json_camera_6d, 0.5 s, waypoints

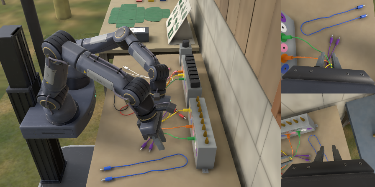R 72 169 974, 38 79 49, -20 58 -79, 27. L 69 126 1256, -3 96 28, -98 -8 18, 22. Base. Camera 1741, -4 -81 -59
{"right": {"position": [0.072, 0.169, 0.974], "rotation": [0.904, -0.199, -0.378, -0.200, 0.585, -0.786], "gripper": 0.027}, "left": {"position": [0.069, 0.126, 1.256], "rotation": [-0.191, 0.274, -0.942, -0.981, -0.082, 0.175], "gripper": 0.022}, "base": [0.000, 0.000, 0.000]}

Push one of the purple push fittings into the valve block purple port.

{"right": {"position": [0.072, 0.169, 0.974], "rotation": [0.905, -0.198, -0.377, -0.200, 0.585, -0.786], "gripper": 0.027}, "left": {"position": [0.049, 0.192, 1.231], "rotation": [-0.344, 0.253, -0.904, -0.935, -0.175, 0.307], "gripper": 0.022}, "base": [0.000, 0.000, 0.000]}
